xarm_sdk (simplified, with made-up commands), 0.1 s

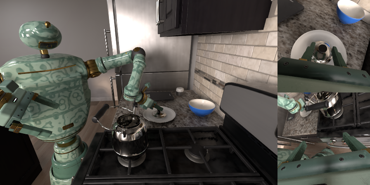R 434 -97 1136, 17 73 -66, 82 -47 -32, 110. L 464 429 981, 26 75 -61, 95 -31 1, 50. Camera 919 -151 1362, -68 64 -36, 70 72 -5
right.set_servo_cartesian([433.6, -96.7, 1135.9, -154.5, -43.0, 42.1])
right.set_gripper_position(850)
left.set_servo_cartesian([464.4, 429.3, 980.8, 178.9, -52.8, 72.7])
left.set_gripper_position(385)

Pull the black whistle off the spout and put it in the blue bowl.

right.set_servo_cartesian([433.0, -97.5, 1136.1, -154.5, -43.1, 42.1])
left.set_servo_cartesian([461.5, 405.2, 1019.6, 177.3, -52.1, 72.2])
